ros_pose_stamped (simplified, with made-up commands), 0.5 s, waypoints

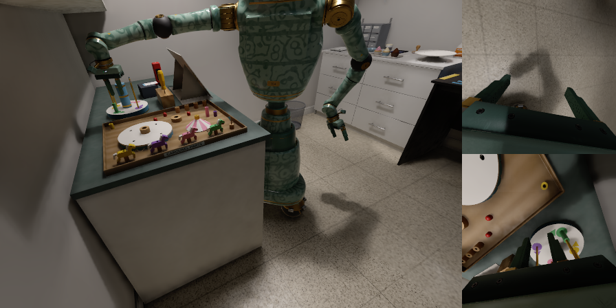R 433 -697 953, -10 -4 -99, 36 -93 1, 34. L -124 393 538, 8 46 -89, 84 45 31, 110. Base. Camera 1197 164 1233, -77 -31 -55, -33 94 -6
right_pose: {position: {x: 0.4328, y: -0.6968, z: 0.9526}, orientation: {x: 0.981, y: 0.185, z: -0.052, w: 0.013}}
right_gripper: {position: 0.0344}
left_pose: {position: {x: -0.1243, y: 0.3928, z: 0.5382}, orientation: {x: -0.475, y: -0.847, z: -0.225, w: 0.079}}
left_gripper: {position: 0.1100}
base: {forward: 0.0000, left: 0.0000, turn_left: 0.000}

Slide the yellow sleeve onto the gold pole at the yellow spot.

right_pose: {position: {x: 0.4725, y: -0.6992, z: 0.9156}, orientation: {x: 0.985, y: -0.119, z: 0.123, w: 0.019}}
base: {forward: 0.0001, left: 0.0000, turn_left: 0.000}
